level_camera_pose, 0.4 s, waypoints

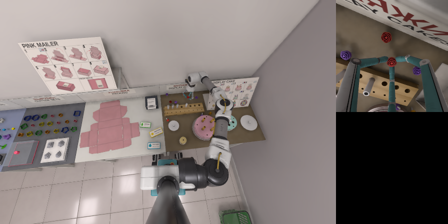R 199 1065 651, 0 100 0, 100 0 -4, 20, tips 0 -18 198, 14 9 199, -14 8 198. Base. Camera 1108, 0 91 42, 100 0 0
R550766413500600500600500496020t500500500i500500500m500500500 B500500500

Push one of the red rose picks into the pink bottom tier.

R560742380500600500600500507006t500514496i482487492m518489492
